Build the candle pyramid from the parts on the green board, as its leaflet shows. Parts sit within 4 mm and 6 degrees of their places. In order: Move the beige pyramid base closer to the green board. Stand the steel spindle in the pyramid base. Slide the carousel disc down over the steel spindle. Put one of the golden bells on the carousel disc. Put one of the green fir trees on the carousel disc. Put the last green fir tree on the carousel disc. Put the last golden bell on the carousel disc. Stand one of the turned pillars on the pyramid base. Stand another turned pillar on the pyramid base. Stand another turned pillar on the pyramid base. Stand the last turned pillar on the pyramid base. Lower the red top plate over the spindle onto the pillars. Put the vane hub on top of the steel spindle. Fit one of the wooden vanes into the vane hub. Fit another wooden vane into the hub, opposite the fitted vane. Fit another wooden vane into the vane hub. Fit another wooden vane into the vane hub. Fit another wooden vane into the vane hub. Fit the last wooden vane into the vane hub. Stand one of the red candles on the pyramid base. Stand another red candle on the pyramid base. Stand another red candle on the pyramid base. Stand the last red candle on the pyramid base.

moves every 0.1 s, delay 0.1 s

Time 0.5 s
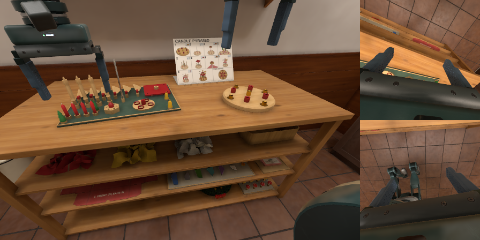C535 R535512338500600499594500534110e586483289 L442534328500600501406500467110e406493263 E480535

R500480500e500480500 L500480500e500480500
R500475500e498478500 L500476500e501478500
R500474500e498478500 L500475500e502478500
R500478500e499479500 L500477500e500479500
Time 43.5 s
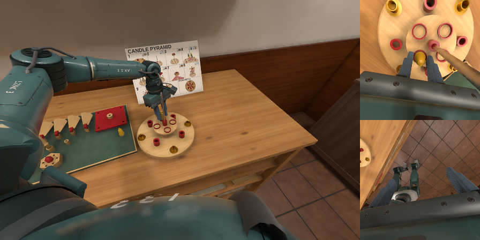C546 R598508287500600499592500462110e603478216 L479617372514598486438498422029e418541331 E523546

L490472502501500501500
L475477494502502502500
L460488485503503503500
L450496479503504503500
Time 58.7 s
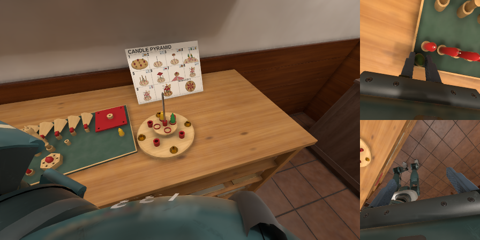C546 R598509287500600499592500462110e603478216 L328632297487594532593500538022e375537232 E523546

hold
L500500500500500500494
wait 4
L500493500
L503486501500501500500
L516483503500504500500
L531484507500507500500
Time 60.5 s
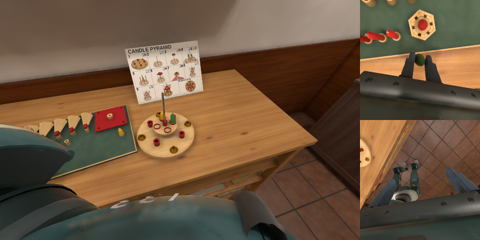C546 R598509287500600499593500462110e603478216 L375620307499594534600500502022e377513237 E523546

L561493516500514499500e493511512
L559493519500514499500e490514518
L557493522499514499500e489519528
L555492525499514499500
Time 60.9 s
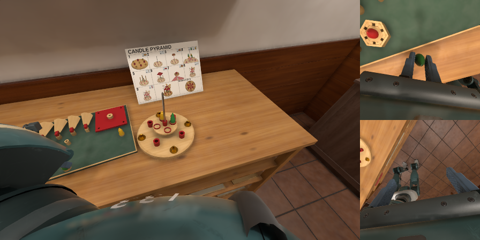C546 R598509287500600499592500462110e603478216 L402617314507594533598499481022e375517243 E523546

L554492527500514500500
L554493531500514500500
L552493534500514499500
L550493535500514499500
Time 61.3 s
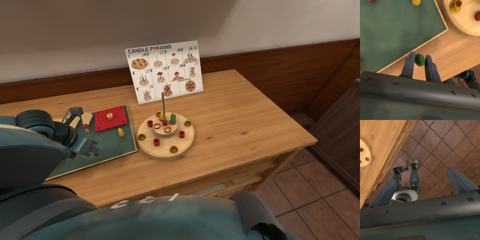C546 R598508287500600499592500462110e603478216 L426613327514594530592498461022e371527263 E523546

L549492536500513499500
L549492536500513499500
L550493537500514500500
L549495536500514500500
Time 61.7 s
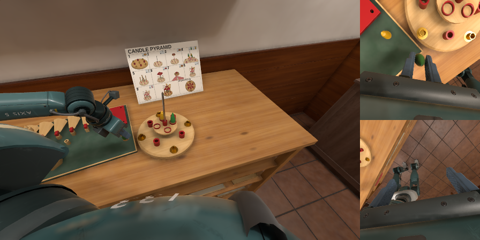C546 R598508287500600499592500462110e603478216 L449610343521594526582497443022e376538289 E523546

L546498534500513499500e532515547
L542502531501512499500e532510540
L529508521501509500500
L515512511500505500500
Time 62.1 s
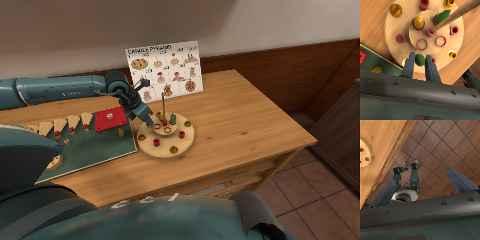C546 R598509287500600499593500462110e603478216 L470609358526594520569497427022e390545310 E523546

L506509504
hold
hold
L499500500
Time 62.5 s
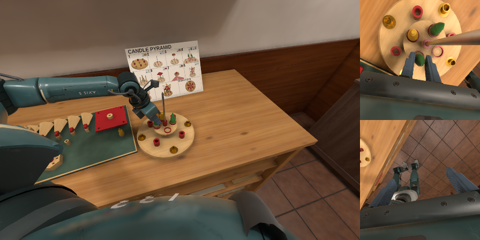C546 R598509287500600499592500462110e603478216 L474612361527594519565497424022e394547314 E523546

hold
L500502501
L501504501501500501500
L501506501501501502500
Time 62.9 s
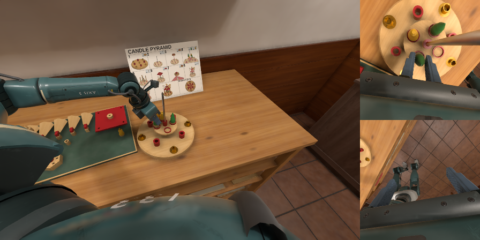C546 R598509287500600499592500462110e603478216 L474613361527594519565497424022e394547314 E523546

L501506500500500502500
L500505500500500501500
L500505500
L500505500
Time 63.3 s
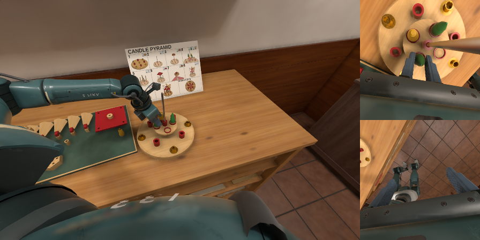C546 R598509287500600499592500462110e603478216 L474615361525595520565499424022e395548315 E523546

hold
hold
L500501500500500500510
L500501500500500500507
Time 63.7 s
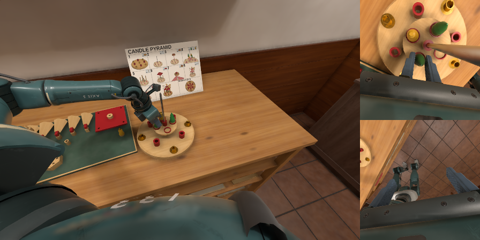C546 R598509287500600499592500462110e603478216 L474616361525595520565499424022e395549315 E523546

hold
hold
hold
L499494499
L497486498
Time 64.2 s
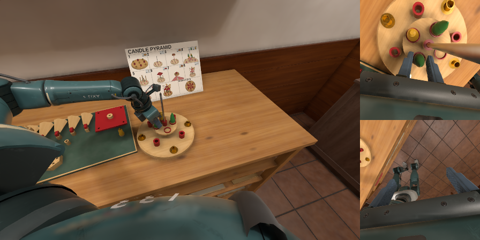C546 R598509287500600499592500462110e603478216 L474616361525595520565499424029e395549315 E523546

L494478496
L492472494
L483479495499493501500
L470493498498484502500
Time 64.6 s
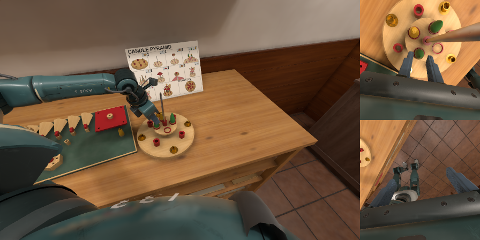C546 R598509287500600499592500462110e603478216 L472608359525595520565499424029e392546313 E523546

L460508501497478503500
L455518502496474503507
L453522502495471503500
L453522502495470503500
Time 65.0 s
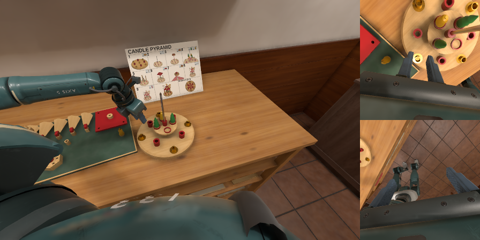C546 R598509287500600499592500462110e603478216 L456609359515596522585499448032e385544305 E523546

L455521502496472502500
L457520502496474502500
L466515501497479502500
L476510501498485501500
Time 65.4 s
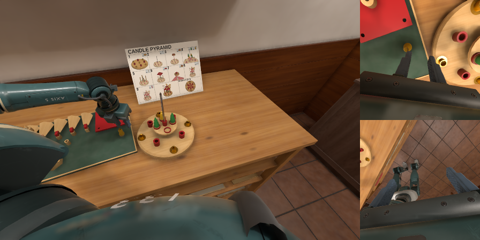C546 R598509287500600499592500462110e603478216 L435619360503598519599499489036e381543300 E523546

L487506501499492501500
hold
L500501500500500500500
hold
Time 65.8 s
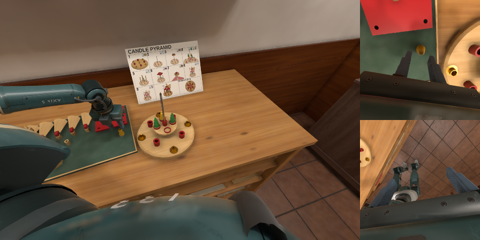C546 R598509287500600499592500462110e603478216 L429622360499598517600500504036e381542298 E523546

hold
L501508501
L503518503
L503524505
L501524505
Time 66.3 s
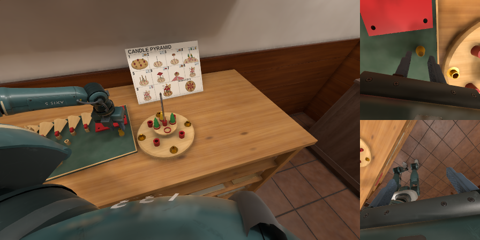C546 R598509287500600499592500462110e603478216 L429626361499598517600500503036e382544300 E523546

L500517503
hold
hold
L500500500500500500482
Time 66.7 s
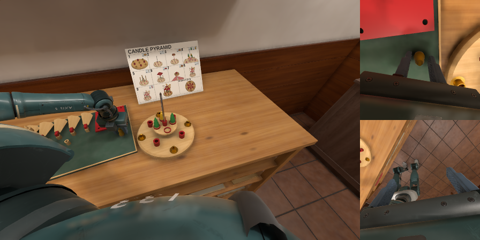C546 R598509287500600499592500462110e603478216 L429633362499598517600500503036e384546303 E523546

hold
L500500500
hold
hold
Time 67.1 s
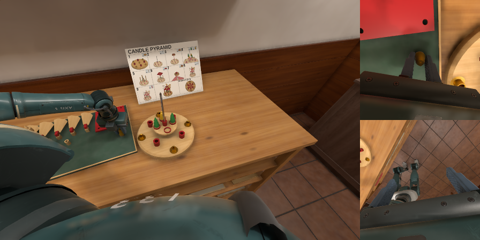C546 R598509287500600499592500462110e603478216 L429633362499598517600500503022e384546303 E523546

hold
L500493500500500500495
L501485498500499500500
L508481486500496500500
L517481471500492500500
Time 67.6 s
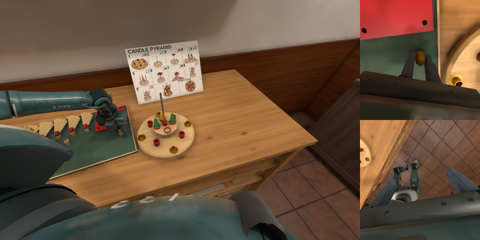C546 R598509287500600499592500462110e603478216 L430630362499598517600500504022e383545302 E523546

L525483458500487501500
L530485450499484501500
L536485448499482500500
L542483454499480500500e514507520
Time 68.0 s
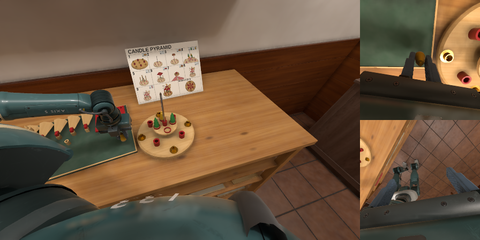C546 R598509287500600499592500462110e603478216 L440622345495598517598501522022e381543299 E523546

L549481475499477501500e530512539
L554481500499476501500e545514550
L554483522499477501500
L549486537499480501500
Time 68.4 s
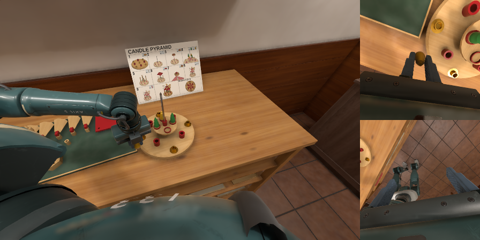C546 R598509287500600499593500462110e603478216 L461614334490599514585501552022e393548313 E523546

L544491543500483500500
L539496541500485500500
L528504530500488500500
L516510517501493499500
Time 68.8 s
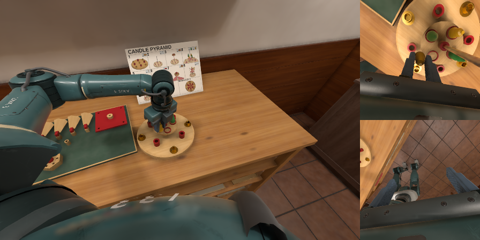C546 R598509287500600499592500462110e603478216 L481610351485599509567503574022e415552328 E523546

L506509508501497499500
hold
hold
hold
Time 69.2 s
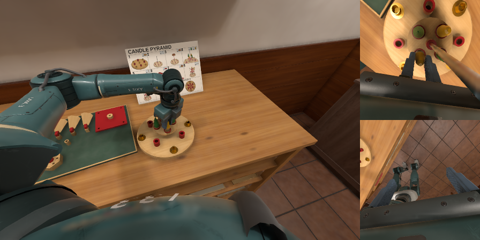C546 R598509287500600499592500462110e603478216 L485613355486599508562503578022e420554330 E523546

L500501500
L500503500501500499500
L499505500501500498500
L499506499500500497500
L500506499500500497500
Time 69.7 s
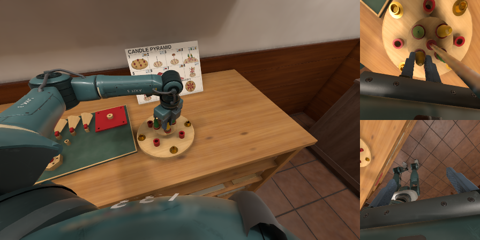C546 R598509287500600499592500462110e603478216 L485614355487599509562501578022e419554330 E523546

L500505500
L500505500
L500506500
hold
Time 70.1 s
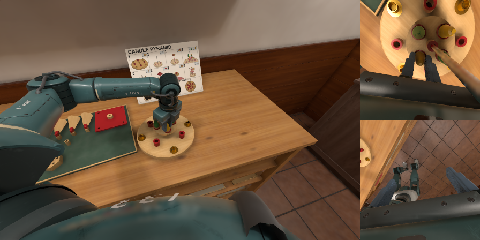C546 R598509287500600499592500462110e603478216 L485616355490599509562499578022e418555329 E523546

L500501500
hold
hold
L500500500500500500510
L500500500500500500507
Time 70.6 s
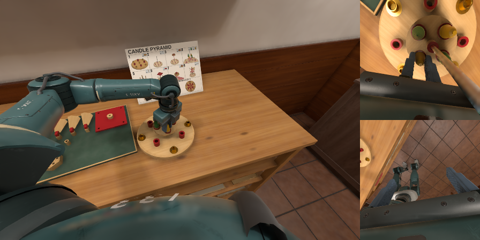C546 R598509287500600499592500462110e603478216 L485617355490599509562499578022e418556329 E523546

hold
hold
L501492499
L502477498e500488503
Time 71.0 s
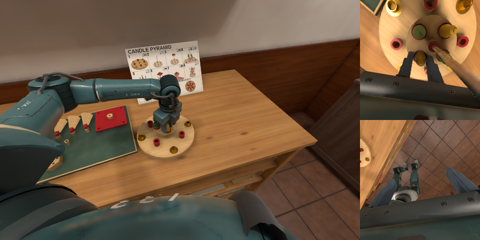C546 R598509287500600499592500462110e603478216 L485617355490599509562499578029e418556329 E523546

L503463498
L502456498
L502450499
L501444500500499500500
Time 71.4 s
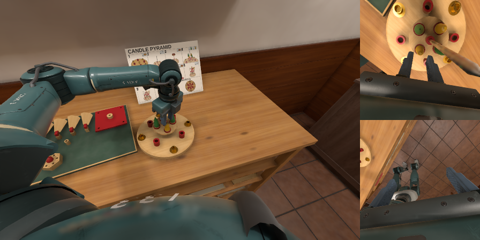C546 R598508287500600499592500462110e603478216 L486603354490599509562499578029e418549330 E523546

L496443500499499500509e499470502
L487446499499499500500e490466496
L471461497499498499500e475471488
L453483495499498499500e457486477
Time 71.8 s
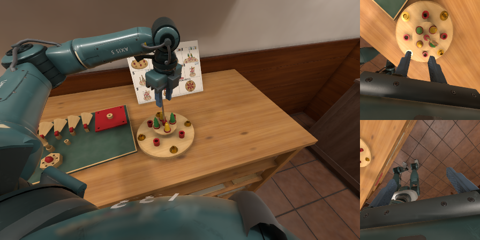C546 R598508287500600499592500462110e602478216 L483578354490599509561499579038e417537330 E523546

L441498494499498499500
L438501493498498499500
L439500493498497499500
L439500493499497499500
